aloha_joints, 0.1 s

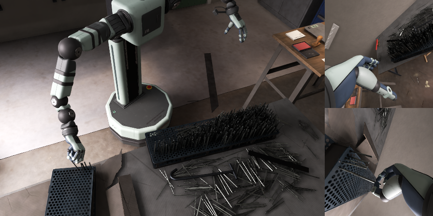R joints 139 67 -45 77 -40 17 -102, 379 -730 170, 24 -73 -64, 96 27 5, 0, tips 15 32 90, 16 45 92, 5 37 55, -8 35 49. L joints 152 41 47 113 60 -8 -23, 504 220 409, 0 0 -100, -100 0 0, 81, tips 13 10 103, 18 -89 104, 3 -89 105, -11 -90 102. Torso joints 623. Base. Camera 987 -880 1161, -42 49 -76, 73 68 4
[2.651, 0.712, 0.828, 1.973, 1.039, -0.133, -0.397, 1.00, 0.013, 0.010, 0.103, 0.018, -0.089, 0.104, 0.003, -0.089, 0.105, -0.011, -0.090, 0.102, 2.419, 1.171, -0.783, 1.345, -0.696, 0.289, -1.776, 0.00, 0.015, 0.032, 0.090, 0.016, 0.045, 0.092, 0.005, 0.037, 0.055, -0.008, 0.035, 0.049, 0.623, 0.000, 0.000, 0.000]

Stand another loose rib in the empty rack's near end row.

[2.651, 0.712, 0.828, 1.973, 1.039, -0.133, -0.397, 1.00, 0.013, 0.010, 0.103, 0.018, -0.089, 0.104, 0.003, -0.089, 0.105, -0.011, -0.090, 0.102, 2.418, 1.170, -0.782, 1.352, -0.699, 0.299, -1.783, 0.00, 0.015, 0.036, 0.088, 0.016, 0.041, 0.091, 0.005, 0.037, 0.055, -0.008, 0.035, 0.049, 0.623, 0.000, 0.000, 0.000]
